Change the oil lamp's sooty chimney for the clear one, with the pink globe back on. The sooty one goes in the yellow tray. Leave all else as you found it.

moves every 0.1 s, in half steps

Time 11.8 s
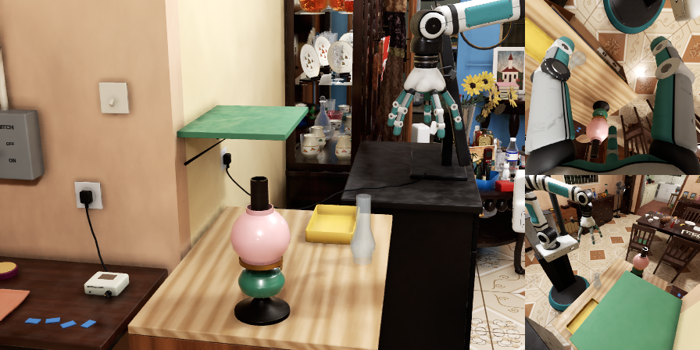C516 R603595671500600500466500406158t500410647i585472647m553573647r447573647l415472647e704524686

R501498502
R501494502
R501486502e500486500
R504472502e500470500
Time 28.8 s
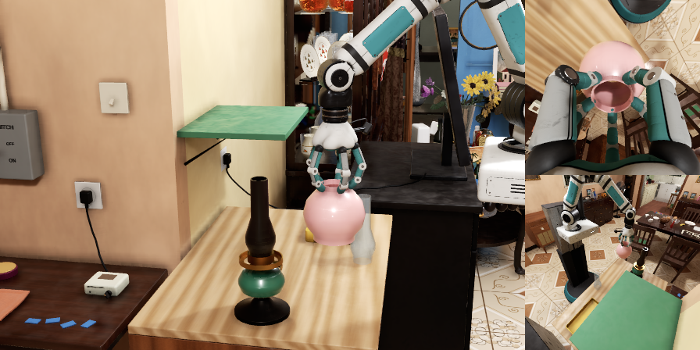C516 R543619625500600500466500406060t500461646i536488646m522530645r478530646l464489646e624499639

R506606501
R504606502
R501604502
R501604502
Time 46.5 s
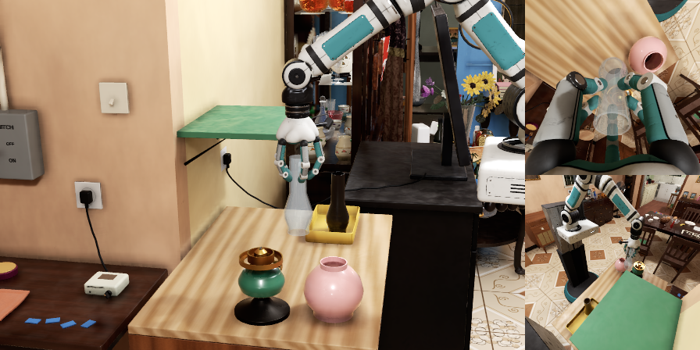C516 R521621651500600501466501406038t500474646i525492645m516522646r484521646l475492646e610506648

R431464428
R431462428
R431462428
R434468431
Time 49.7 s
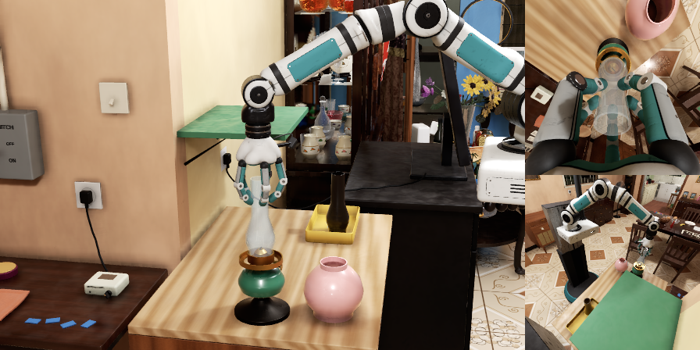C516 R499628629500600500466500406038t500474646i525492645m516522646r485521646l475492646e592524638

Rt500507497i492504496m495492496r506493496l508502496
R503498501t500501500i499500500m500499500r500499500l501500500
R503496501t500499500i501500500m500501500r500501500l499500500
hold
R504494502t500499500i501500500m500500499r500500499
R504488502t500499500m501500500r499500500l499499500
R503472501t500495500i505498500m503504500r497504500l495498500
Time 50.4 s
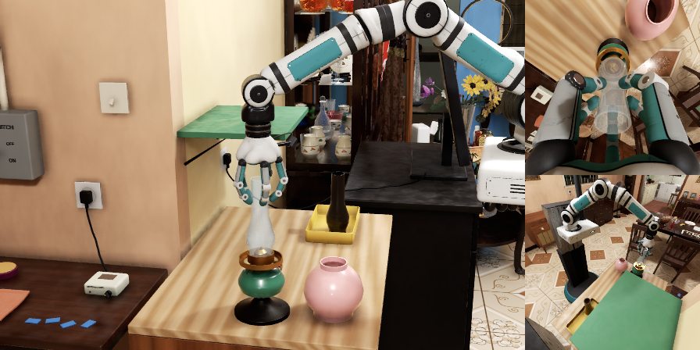C516 R499627629500600500466500406042t500472646i527491646m517524646r483523646l473492646e593524638

R503454501t500490500i509497500m506508500r494508500l491496500
R503426501t500488500i512496500m507510500r493510500l489496500
R510406501t500488500i513496500m507510500r492510500l488496500
R537410498t500489500i512496500m507510500r493510500l488496500
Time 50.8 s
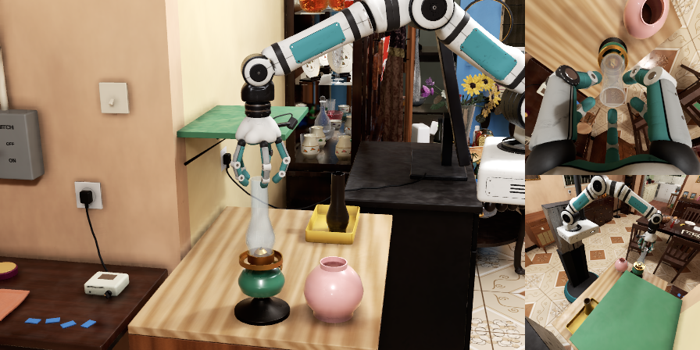C516 R499613629500600500466500406065t500459646i538488646m524533646r476532646l462488646e597519639

R567432497t500489500i512496500m507510500r493510500l488496500
R592466495t500488500i512496500m507510500r493510500l488496500
R605500493t500491500r494508500
R607526492
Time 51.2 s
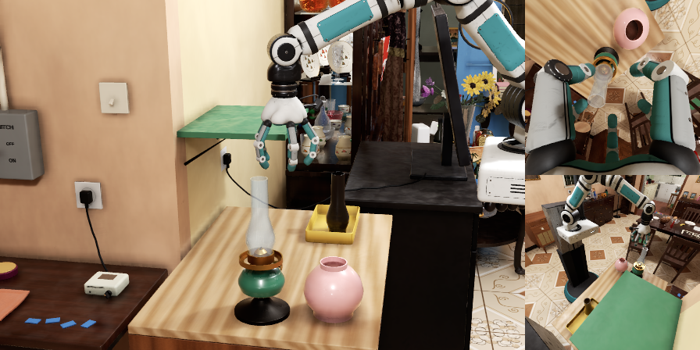C516 R517605628499600500466500406092t500446646i552483646m532544646r468543646l449483646e612506639

R603542493
R592558495
R580572495
R563588497
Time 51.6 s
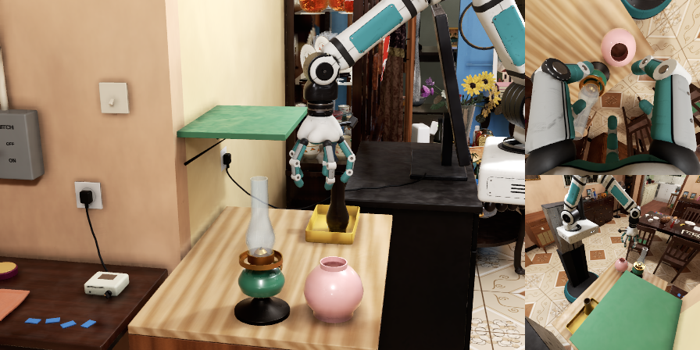C516 R536618626499600500466500406097t500444646i554483646m533545646r467546646l447483646e621500639

R545598499
R528604499
R516606499
R508606502
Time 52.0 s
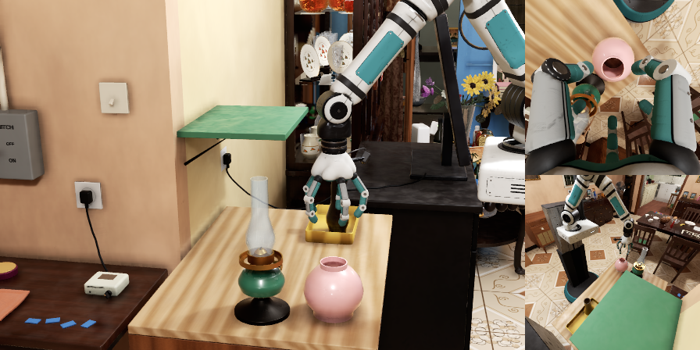C516 R542637626500600500466500406097t500444646i554483646m533545646r467546646l447483646e613505637

R504600502
R504576502
R503548501
R503524501
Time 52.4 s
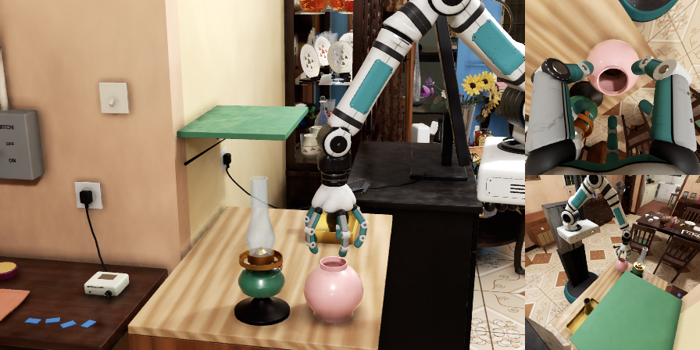C516 R543657626500600500466500406097t500444646i554483646m533545646r467546646l447483646e603513636

R503508501
hold
hold
R503514501t500504500i496501500m498497500r502497500l503501500
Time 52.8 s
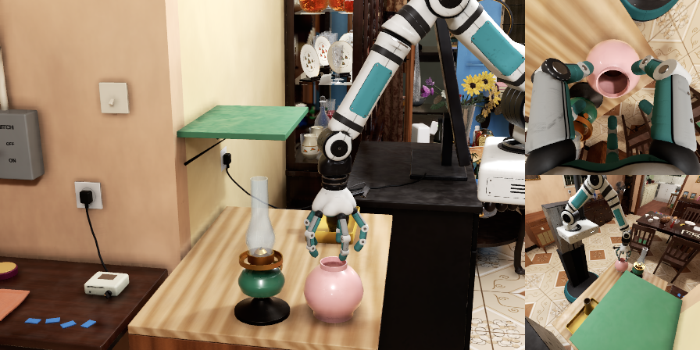C516 R543658626500600500466500406097t500444646i554483646m533545646r467546646l447483646e603513635

R503530501t500507500i493502500m496494500r504494500l507502500
R503536501t500510500i490503500m494492500r506492500l510503500
R503532501t500511500i489504500m493491500r507491500l511504500
R503526501t500511500i489504500m493491500r507491500l511504500
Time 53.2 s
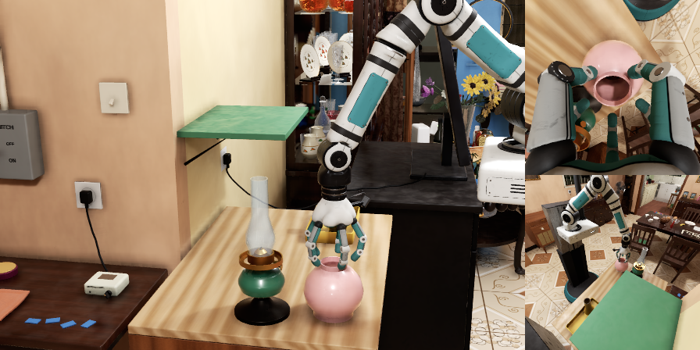C516 R543666625500600500466500406079t500453647i545485646m528538646r472539646l455485646e598518635

R503522501t500507500i493502500m496494500l506502500
R503512501t500505499i493502499m496494499r505494499l507502499
Rt500512496i485505495m491486495r510487495l516505495
Rt500518493i477508491m485479490r515480490l524508490
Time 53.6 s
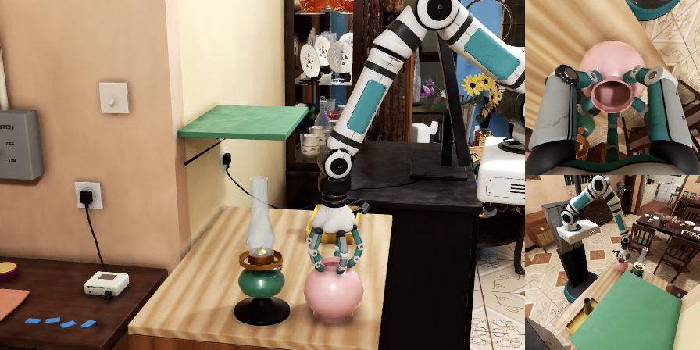C516 R543669625500600500466500406061t500461646i536488645m523531646r478531646l464488646e597520634

Rt500519493i477508491m485479490r514480490l524508490
Rt500517493i479507491m486481490l523507490
Rt500516494i480507492m486482491r513482491l522506491
Ri481506492
Rt500515495m487483492r512483492l521506492
Ri481506493
Ri482506493
Rm487484492r512484492l520506492
R501498502
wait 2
R503478501t500514495i483506493m488485493r511485493l519505492
R503454501
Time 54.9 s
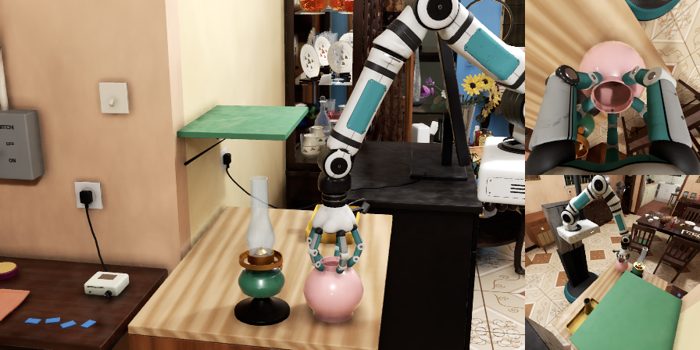C516 R543669625500600500466500406060t500462646i535488645m522531645r478531645l464489646e597519634

R503424501
R503400501
R503386501
R503384501
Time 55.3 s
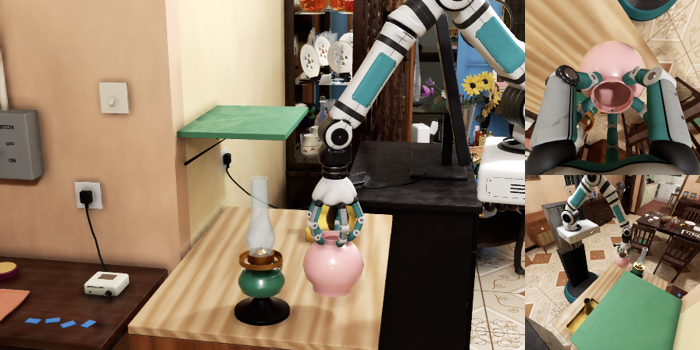C516 R543649625499600500466500406060t500462646i535489645m522531646r478531645l464489645e609508636

R503386501
R501386502
R501386502
R501386502
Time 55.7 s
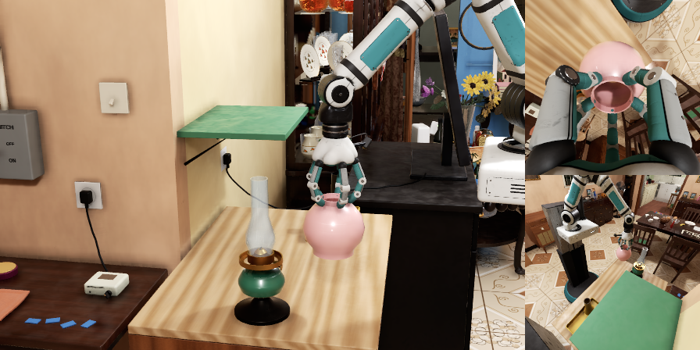C516 R543625625500600500466500406060t500462646i535489645m522531646r478531645l464489645e623499638

R501386502
R498386501
R488386503
R474390505
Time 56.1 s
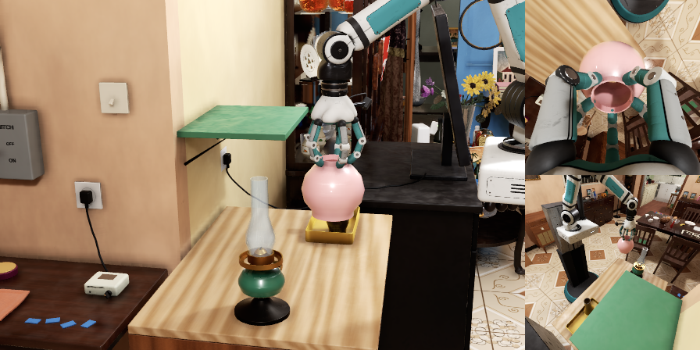C516 R542604625500600500466500406060t500462646i535489645m522531646r478531645l464489645e633495640

R457398504
R441408505i482505494m487485493r512485493
R423424507
R411440510
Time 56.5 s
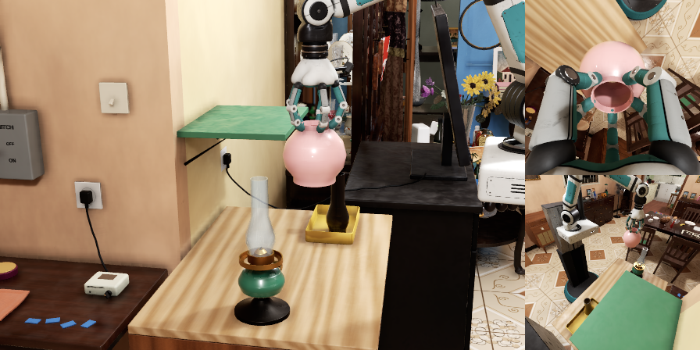C516 R529581626500600500466500406060t500462646i535488645m522531646r478531645l464489645e627497640

R404460510499500503500
R402476511500500507500
R408498510499500510500t500513495l519504493
R418522510499500513500i483505493
